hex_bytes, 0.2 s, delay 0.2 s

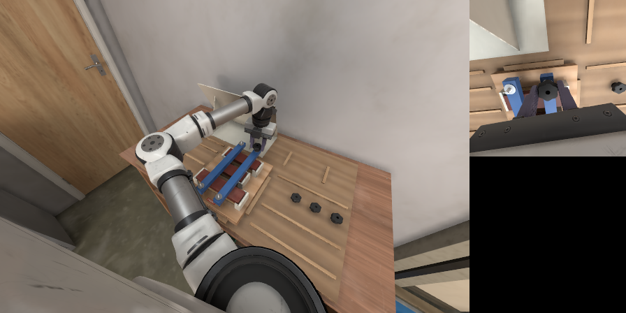R 97 456 498, 0 100 0, 89 0 -45, 37. Base. Camera 588, 0 72 69, 100 0 0

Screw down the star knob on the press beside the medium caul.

8018018008107F1827872800800800
